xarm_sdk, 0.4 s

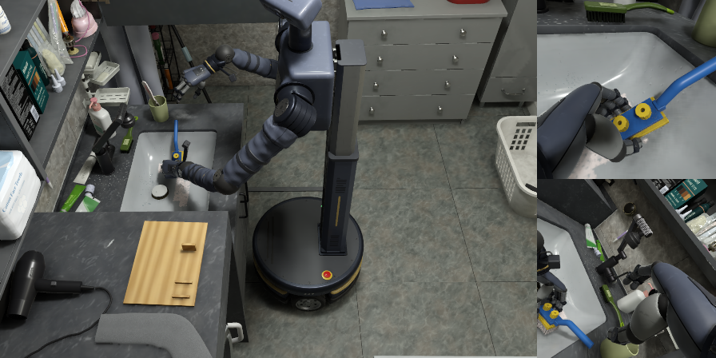R 483 -160 1018, 49 9 -87, 65 63 43, 72, tips 15 3 124, 24 90 125, 6 90 125, -10 40 66, -21 39 60. L 559 -68 728, -8 -68 -73, -100 9 3, 42, tips 17 -19 124, 22 -76 125, 4 -75 125, -13 -72 122, -28 -72 110. Base. Camera 88 1351 2323, 4 -64 -77, -100 -2 -3
right.set_servo_cartesian([482.7, -160.2, 1018.0, 153.4, 14.5, 126.9])
right.set_gripper_position(641)
right.move_thumb(14.9, 3.1, 124.4)
right.move_index(23.6, 90.3, 125.3)
right.move_middle(6.1, 90.5, 125.3)
right.move_ring(-9.7, 40.0, 66.1)
right.move_little(-21.0, 38.9, 59.6)
left.set_servo_cartesian([558.5, -68.1, 727.5, 177.9, -43.0, -93.7])
left.set_gripper_position(368)
left.move_thumb(16.5, -18.6, 124.2)
left.move_index(22.2, -75.5, 125.1)
left.move_middle(3.6, -74.7, 125.2)
left.move_ring(-13.1, -72.4, 122.3)
left.move_little(-28.0, -72.4, 109.6)
base.move(0.0, 0.0, 0.0)

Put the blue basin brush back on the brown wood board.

right.set_servo_cartesian([482.7, -160.4, 1018.0, 153.4, 14.5, 126.9])
right.set_gripper_position(636)
right.move_thumb(15.0, 3.1, 124.4)
right.move_index(23.6, 90.7, 125.2)
right.move_middle(6.0, 90.6, 125.3)
right.move_ring(-9.8, 40.0, 66.1)
right.move_little(-20.7, 38.8, 59.7)
left.set_servo_cartesian([558.7, -64.9, 736.3, 178.0, -42.4, -93.8])
left.set_gripper_position(238)
left.move_thumb(18.4, -53.6, 113.2)
left.move_index(20.1, -55.2, 121.1)
left.move_middle(4.5, -66.7, 122.6)
left.move_ring(-12.5, -67.1, 120.9)
left.move_little(-28.0, -72.2, 109.6)
